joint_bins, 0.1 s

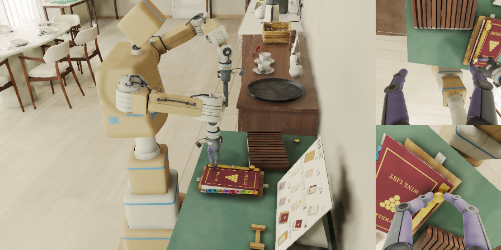R joints 82 7 -108 95 -71 -10 63, 329 -105 73, 0 0 -100, -40 92 0, 17, tips 0 -17 145, 0 17 146. L joints 116 8 -103 89 -81 26 -100, 394 112 304, 0 0 -100, 0 -100 0, 126, tips 0 75 146, 0 -74 147. Torso joints 584. Base. Camera 318 -1424 1007, -6 87 -48, 100 4 -6

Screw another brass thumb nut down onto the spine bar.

128 128 128 128 128 127 171 6 128 128 128 128 128 128 128 128 128 128 128 128 128 255 128 128 128 128 128 128 128 128 128 128
